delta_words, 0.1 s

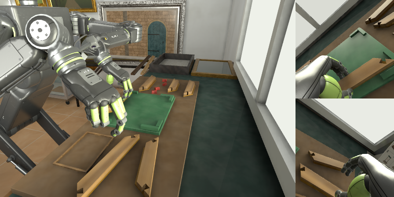R -98 232 363, 0 100 1, 90 0 -44, 43, tips 15 18 124, 24 76 125, 7 75 125, -10 40 66, -22 39 60. L -116 300 686, -1 100 0, -96 -1 30, 26, tips 15 -25 124, 23 -67 125, 6 -67 125, -10 -42 56, -22 -42 51. Base. Camera 368, 0 41 91, 100 0 0

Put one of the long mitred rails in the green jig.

R right 0 open 1t500500500i500500500m500500500r500500500l500500500 L down 7 tipaway 0 close 15t502476493i499513496m500512496r500500500l501501501 B500500500
